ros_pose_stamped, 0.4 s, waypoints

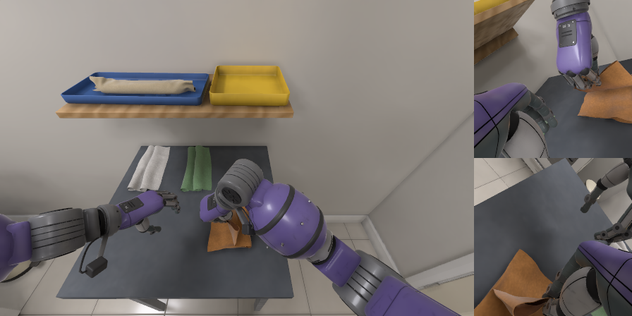R 418 34 68, 26 -29 -92, 0 95 -30, 0, tips 14 39 125, 21 50 125, 4 48 126, -13 47 122. L 403 192 94, 20 -17 -97, -74 62 -26, 49, tips 15 -15 124, 21 -79 125, 4 -80 125, -12 -80 122. Base. Head 0 45. Camera 166 0 561, 71 0 -70, 0 -100 0
right_pose: {position: {x: 0.4179, y: 0.0342, z: 0.0684}, orientation: {x: -0.020, y: 0.980, z: -0.151, w: 0.131}}
right_gripper: {position: 0.0000}
right_thumb: {thumb_x: 0.0138, thumb_y: 0.0385, thumb_z: 0.1251}
right_index: {index_x: 0.0208, index_y: 0.0496, index_z: 0.1253}
right_middle: {middle_x: 0.0038, middle_y: 0.0484, middle_z: 0.1265}
right_ring: {ring_x: -0.0127, ring_y: 0.0472, ring_z: 0.1220}
left_pose: {position: {x: 0.4030, y: 0.1918, z: 0.0942}, orientation: {x: -0.419, y: 0.899, z: -0.119, w: 0.055}}
left_gripper: {position: 0.0494}
left_thumb: {thumb_x: 0.0151, thumb_y: -0.0149, thumb_z: 0.1240}
left_index: {index_x: 0.0208, index_y: -0.0788, index_z: 0.1251}
left_middle: {middle_x: 0.0042, middle_y: -0.0798, middle_z: 0.1253}
left_ring: {ring_x: -0.0124, ring_y: -0.0798, ring_z: 0.1219}
base: {forward: 0.0000, left: 0.0000, turn_left: 0.000}
head: {pan: -0.001, tilt: 0.780}

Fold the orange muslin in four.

right_pose: {position: {x: 0.4166, y: 0.0538, z: 0.0474}, orientation: {x: -0.027, y: 0.969, z: -0.211, w: 0.129}}
right_thumb: {thumb_x: 0.0158, thumb_y: 0.0535, thumb_z: 0.1201}
right_index: {index_x: 0.0200, index_y: 0.0421, index_z: 0.1225}
right_middle: {middle_x: 0.0044, middle_y: 0.0430, middle_z: 0.1238}
right_ring: {ring_x: -0.0127, ring_y: 0.0471, ring_z: 0.1220}
left_pose: {position: {x: 0.4028, y: 0.1917, z: 0.0936}, orientation: {x: -0.419, y: 0.899, z: -0.119, w: 0.054}}
left_gripper: {position: 0.0492}
left_thumb: {thumb_x: 0.0152, thumb_y: -0.0145, thumb_z: 0.1240}
left_index: {index_x: 0.0208, index_y: -0.0789, index_z: 0.1251}
left_middle: {middle_x: 0.0041, middle_y: -0.0797, middle_z: 0.1253}
left_ring: {ring_x: -0.0125, ring_y: -0.0796, ring_z: 0.1219}
base: {forward: -0.0001, left: 0.0001, turn_left: 0.000}
